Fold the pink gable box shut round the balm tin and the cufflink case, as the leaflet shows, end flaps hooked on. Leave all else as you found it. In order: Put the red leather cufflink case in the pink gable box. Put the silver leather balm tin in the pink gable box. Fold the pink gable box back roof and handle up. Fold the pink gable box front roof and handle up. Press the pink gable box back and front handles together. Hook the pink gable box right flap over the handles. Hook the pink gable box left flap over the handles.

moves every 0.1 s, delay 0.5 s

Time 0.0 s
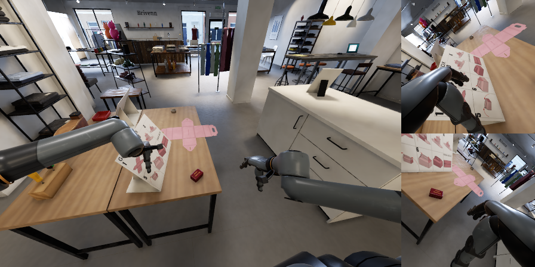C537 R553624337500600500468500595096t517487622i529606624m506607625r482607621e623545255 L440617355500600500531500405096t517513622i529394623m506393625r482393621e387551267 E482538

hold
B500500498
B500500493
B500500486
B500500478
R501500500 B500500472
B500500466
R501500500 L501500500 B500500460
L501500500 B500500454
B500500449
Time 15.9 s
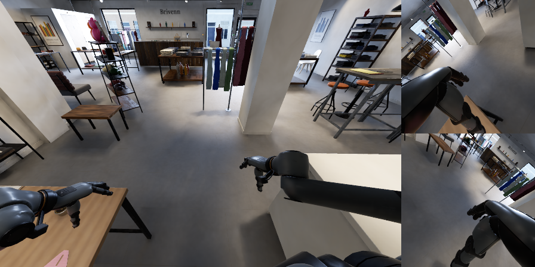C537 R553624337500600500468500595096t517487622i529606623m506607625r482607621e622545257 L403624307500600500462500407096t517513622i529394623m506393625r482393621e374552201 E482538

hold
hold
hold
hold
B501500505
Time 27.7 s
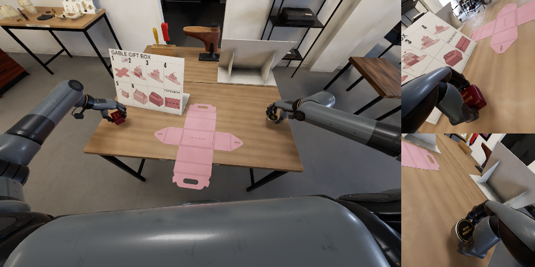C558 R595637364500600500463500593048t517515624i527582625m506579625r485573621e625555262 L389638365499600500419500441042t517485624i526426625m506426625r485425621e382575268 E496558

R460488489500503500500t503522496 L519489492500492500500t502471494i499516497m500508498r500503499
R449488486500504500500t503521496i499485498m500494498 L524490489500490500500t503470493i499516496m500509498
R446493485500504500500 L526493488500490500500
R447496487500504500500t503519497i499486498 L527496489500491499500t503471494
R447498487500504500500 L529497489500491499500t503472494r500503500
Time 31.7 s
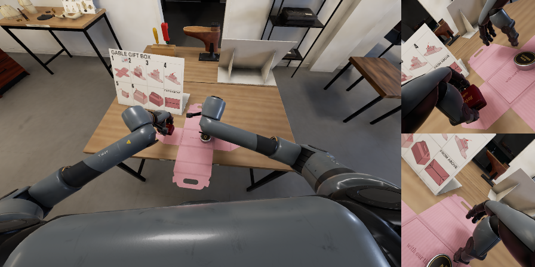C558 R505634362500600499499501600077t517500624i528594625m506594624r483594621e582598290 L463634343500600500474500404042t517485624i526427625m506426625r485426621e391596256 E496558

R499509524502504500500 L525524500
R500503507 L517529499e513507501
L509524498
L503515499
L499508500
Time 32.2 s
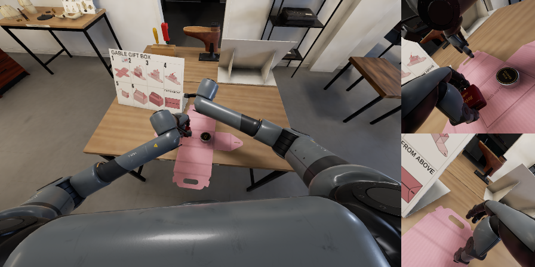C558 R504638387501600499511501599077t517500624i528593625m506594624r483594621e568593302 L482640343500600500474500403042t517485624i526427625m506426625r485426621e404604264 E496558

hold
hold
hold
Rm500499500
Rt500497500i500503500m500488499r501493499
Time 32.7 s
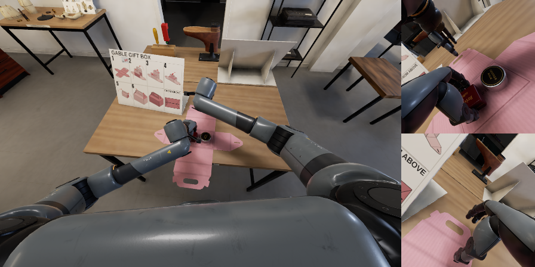C558 R503639389500600500513500599077t517500624i528593625m506594624r483594621e567593302 L487651343500600500474500404042t517485624i526427625m506426625r485426621e408606264 E496558

Rt500492499i501508500m500463482r503468491
Rt500489498i501510499m500456464r504450468
Rt500491498i501507498m500470459r503459452
Ri500503499m500487474r501481459
Ri500502500m500496490
Rm500498493r500500492
hold
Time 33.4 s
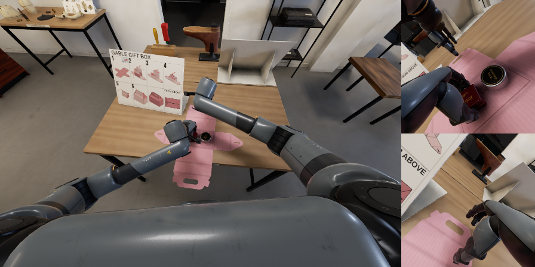C558 R504639389500600500513500599071t517495623i528600625m506565613r485570616e567593302 L487651343500600500474500404042t517485624i526427625m506426625r485426621e408606264 E496558

Rm500500497
hold
hold
hold
hold
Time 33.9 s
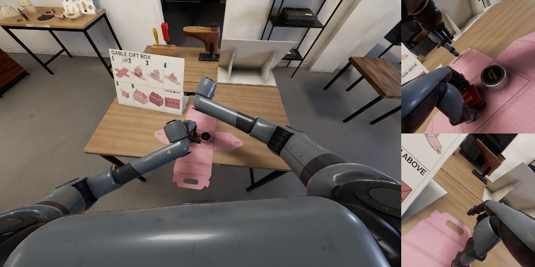C558 R504639389501600500513500599070t517488622i529605624m506544577r487540567e567593302 L487651343500600500474500403042t517485624i526427625m506426625r485426621e408606264 E496558

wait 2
R497501506499500501500t500507502i500498501 L500500500t501479496i499512497
R495503511t500514502i499493501 Lt501491499i500505499m500503499r500501500
R495503512t500516498i499489500 L500499500t500501500i500499500m500499500r500499500
R495503511t500513494i499489498 Lt500501500i500499500
R495504511499500500500t500511488i499490494 L500497500t500501500i500498500m500498500r500498500
R495504511t500512487i499488487 L501494500t500501500i500498500m500498500r500497500
R495505512t500511490i499488486 L500483500t500504500i500495500m500495500r500495500
R495505511t500510496i499490491 L497474500500501500500t500508500i501490500m500490500r499490500
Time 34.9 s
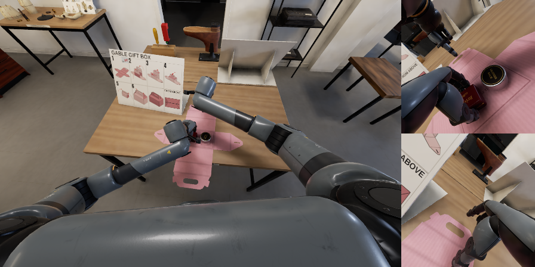C558 R502640392500600499513501599056t517498624i528598626m506544575r487540566e563591304 L487651343500600500474500403043t517486624i526426625m506426625r485426621e408606264 E496558

R496506510500500500500t500506499i499490497 L481478502500506500500t500509500i501488500m500488500r499488500
R496506510t500504499i499494499 L463489504500512500500t500505500i501491500
R495508509500500500500t500502500i499495500 L453499504499515500500
R495509508i499497500 L452507504499515500500
R497511506499500500500t500501500 L457517504500515500500
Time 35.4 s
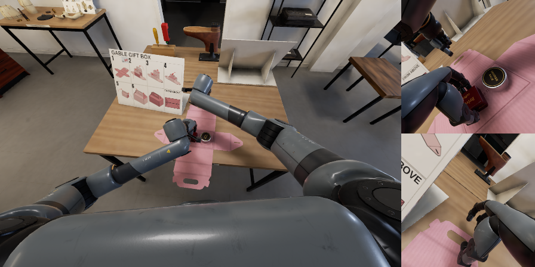C558 R499643399500600498512502599026t517518608i527577611m506544575r487540566e555589307 L487645343500600500474500404052t517490624i526421625m506421625r485421621e407605265 E496558

R500511504t500502500 L464522504500514500500
R500506502t501502499i500496499m500500499 L478515503500508500500
R500502500t500501500i500499500m500500499
Rt500501500m500501500
Rm500500501 L501500499500500500500
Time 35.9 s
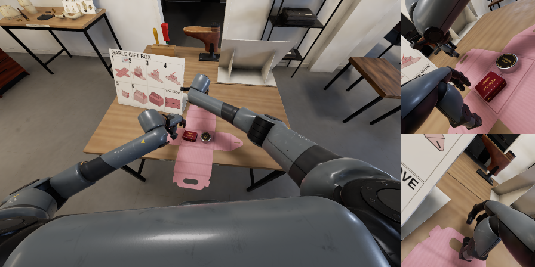C558 R497648404500600497512503599015t517524608i526568609m506544575r487540566e547586308 L466643345500600500451500413070t517497624i527410625m506410625r484410621e390592259 E496558

Ri500501500
R500501500 L500501500
R499506500 L500506500
R499512499 L501511499
R500515499 L501513499
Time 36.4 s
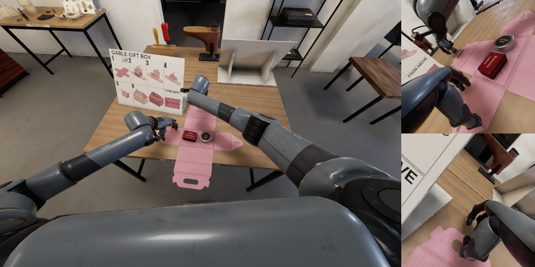C558 R497650404500600496512504599012t517526608i526566609m506544575r487540566e546586308 L458649346500600500443500418070t517497624i527410625m506410625r484410621e386589258 E496558

R500514499 L500510500
R499508496 L500508499
R499503493 Lm500498500
R499502492 Lm500497500
R499500493
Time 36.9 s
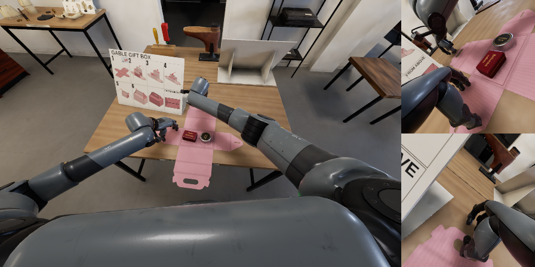C558 R497654404500600496512504599012t517526608i526566609m506544575r487540566e543586307 L458652346500600500443500418070t517497624i527410625m506411625r484410621e388591257 E496558

R499496496 Lm500496501
R499492500 Lt500499500
R500495501
hold
Lt501498500
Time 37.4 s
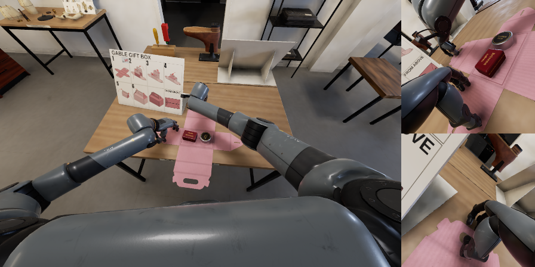C558 R496657401500600497512503599012t517526608i526566609m506544575r487540566e546589306 L458652347500600501443501418070t517497623i527410625m506411624r484410621e388591258 E496558

Lm500496501
hold
Lt501498501
hold
R499501502
Lm500496501
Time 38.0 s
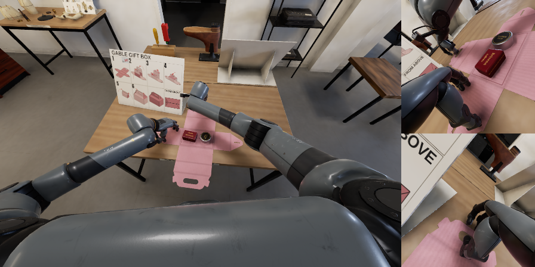C558 R496654400500600497512503599012t517526608i526566609m506544575r487540566e547589306 L459652347500600501442501418070t517497623i528410625m506411624r484410621e388591258 E496558

hold
R500501501 Lt501498500
L499508499
R501501504 Lm500495501
R501499510
R501502511
R501510504
R499512498
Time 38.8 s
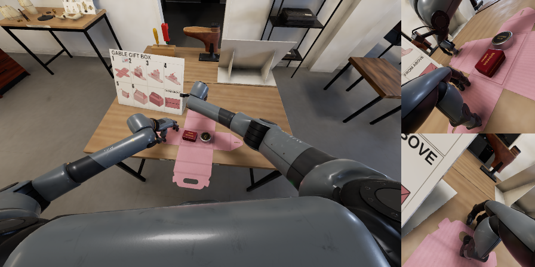C558 R496654401500600497512503599012t517526608i526566609m506544575r487540566e547589307 L458652347500600501442501418070t517497624i528410625m506410624r484410621e388591258 E496558

R499507496
R499502495
R500501494
R500499494e511503500
R499494497
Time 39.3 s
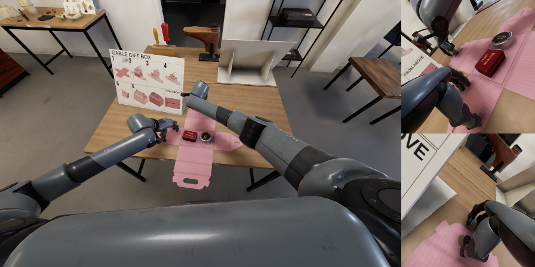C558 R496657403500600496512504599012t517526608i526566609m506544575r487540566e543588307 L458652347500600501442501418070t517496624i528410625m506410624r484410621e388591258 E496558

R498493499i500495498
R498496499i500494498 Lt502498500m500494501
Ri500493497
Ri499492497
hold
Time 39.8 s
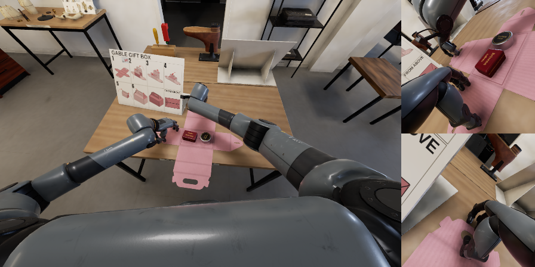C558 R496655400500600497513503599014t517526608i526571610m506544575r487540566e547589306 L458652346500600501442501418070t516497624i528410625m506411624r484410621e387591258 E496558

R498499500499499500500i499491497
R498496501497499501500i499491496
R498492501495500501500i499491496 L499509499t502497501
R497489498495500501500i499492496
R497484495495499501500 Lm500493502
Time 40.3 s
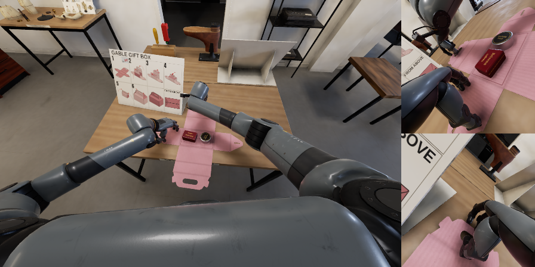C558 R496654400500600497513503599014t517526608i526570610m506544575r487540566e548589307 L458652346500600501442501419070t516497623i528410625m506411624r484410621e387591258 E496558

R497479494495499500500
R496473490496500500500 L499509499t503497500m500493501
R495466485i500496499
R497464481i500503502e522500499 Lt503497500
R497468475502499500500i501505503
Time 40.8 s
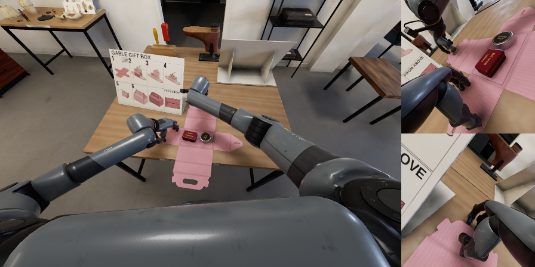C558 R496648400498599490513510599012t517526608i526566608m506544575r487540566e548587308 L458652346500600501442501418070t516497624i528410625m506411625r484410621e387591258 E496558

R496473470505499499500i501505502
R495478466507500498500i500503501
R494486466509500498500
R495495469509500499500
R496503472507500499500
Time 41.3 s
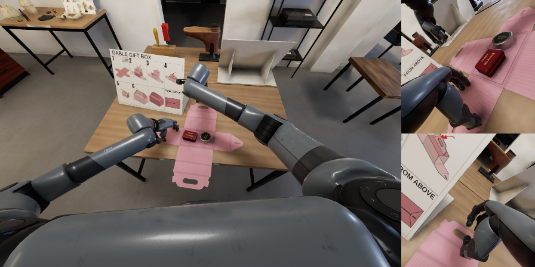C558 R494630390498599489512511599011t517526608i526564608m506544575r487540566e558587308 L458652347500600502442501419070t517496623i528410625m506409625r484410621e387591258 E496558

R496508474505500499500e509509489
R496511476503500499500
R497512479 Lm500495501
R500506497497500500500
R504493527492500501500
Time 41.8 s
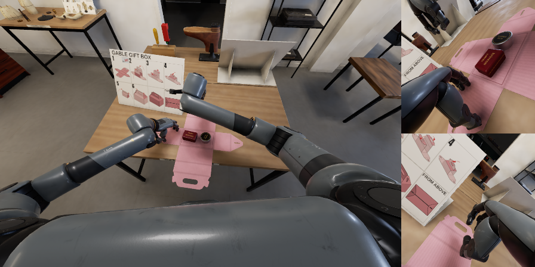C558 R492623373500600506512494599012t517526608i526567609m506544575r487540566e567595301 L458652347500600502442501419070t517496623i528410625m506409625r484410621e387591258 E496558

R505489546489500501500
R505494549490500501500 Lt503498501
R505496540492500501500
R504491529494500501500e490482515
R502491518497500501500 Le500500501
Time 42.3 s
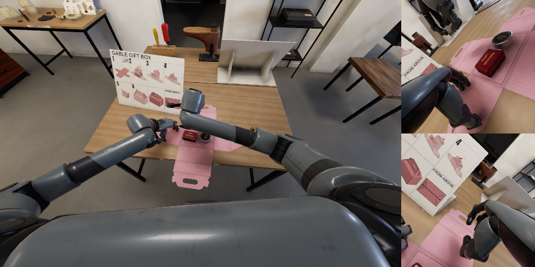C558 R492625369500600504512496599012t517526608i526567609m506544575r487540566e567596300 L458652347500600502442501419070t517496623i528410625m506409625r484410621e388591258 E496558

R501496508
Lt501497500i500501500m500499500
R500501501500500500500 Lt500493500i500504500m500502500
Lt500489500i500506500m500503500
R501509507 Lt500490500
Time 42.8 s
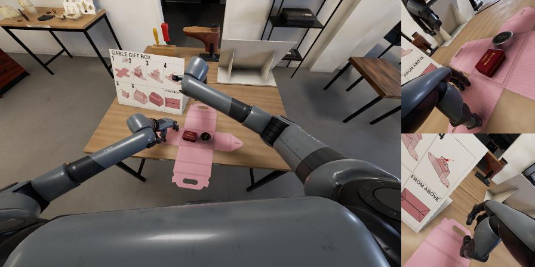C558 R494621387499599490512510599012t517526608i526567609m506544575r487540566e559586309 L458652347500600501442501419070t517497624i528410625m506410625r484410621e387590259 E496558

R502523517501500500500 Lt501492500i500502500m500502500
R503533523502500500500 Lt501495500i500500501
R503536523503500500500 Lt501497500i500499500m500501500
R503537522503500500500 Li500498500
R502538521503500500500 Lt501498500
R502538518503500500500 Li500498500
